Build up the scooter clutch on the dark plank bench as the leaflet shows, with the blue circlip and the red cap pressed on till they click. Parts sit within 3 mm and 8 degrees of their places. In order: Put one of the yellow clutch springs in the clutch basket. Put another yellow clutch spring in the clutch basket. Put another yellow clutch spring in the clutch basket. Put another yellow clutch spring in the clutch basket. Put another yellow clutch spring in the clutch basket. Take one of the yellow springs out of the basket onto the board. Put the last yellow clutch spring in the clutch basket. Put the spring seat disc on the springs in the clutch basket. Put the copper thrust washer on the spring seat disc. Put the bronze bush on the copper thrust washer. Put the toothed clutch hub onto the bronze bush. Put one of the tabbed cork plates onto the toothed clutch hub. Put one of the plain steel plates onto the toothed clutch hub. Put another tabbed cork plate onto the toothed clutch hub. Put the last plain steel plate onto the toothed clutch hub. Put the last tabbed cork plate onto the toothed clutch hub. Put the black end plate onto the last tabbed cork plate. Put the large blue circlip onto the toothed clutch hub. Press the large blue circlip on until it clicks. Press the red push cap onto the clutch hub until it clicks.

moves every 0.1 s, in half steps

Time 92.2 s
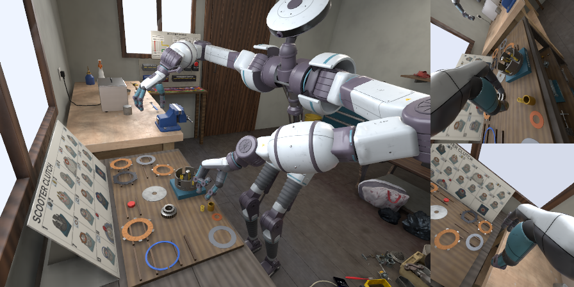C526 R428590531500600500415500447086t522505653i530611655m506612654e481530657 L499634426467591475575509434011t521464654i523420655m509446593e617536360

hold
hold
hold
hold
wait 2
L501522504
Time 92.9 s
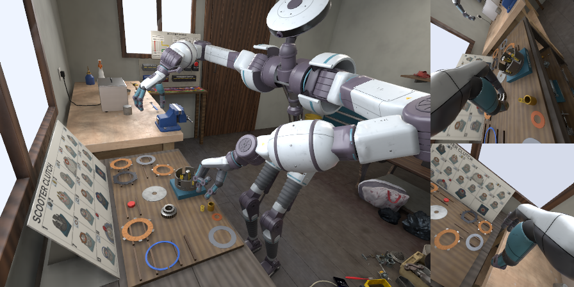C526 R427590531500600500415500447086t522505653i530611655m506612654e481530657 L499634426468591475575508434011t521464654i523420655m509446593e617535360

L504544505
L504568505
L503572501
L503564501
L502544499
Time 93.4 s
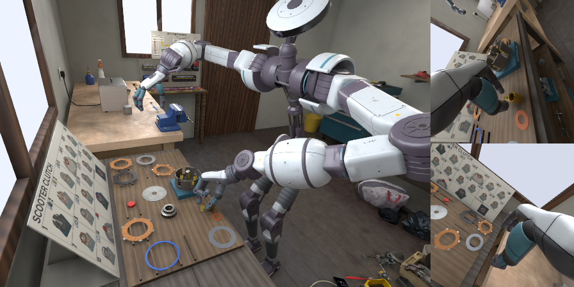C526 R427590531500600500415500447086t522505653i530611655m506612654e481530657 L499649427468591475575508434011t521464654i523420655m509446593e615546360

L500520500
hold
hold
L500500500500502500500
hold
hold
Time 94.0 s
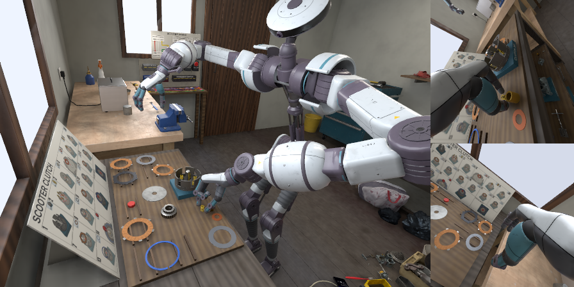C526 R427590531500600500415500447086t522505653i530611655m506612654e481530657 L499651427467591475574509434011t521464654i523420655m509446593e615548361

L500502500
L500504500
L500506500
L500508500
L500510500
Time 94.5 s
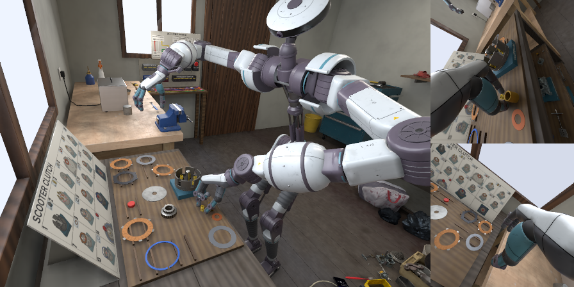C526 R427590531500600500415500447086t522505653i530611655m506612654e481530657 L499652427467591475574509434011t521464654i523420655m509446593e615549361

L500512500
L500500500t501500500
hold
Lt502500500
hold
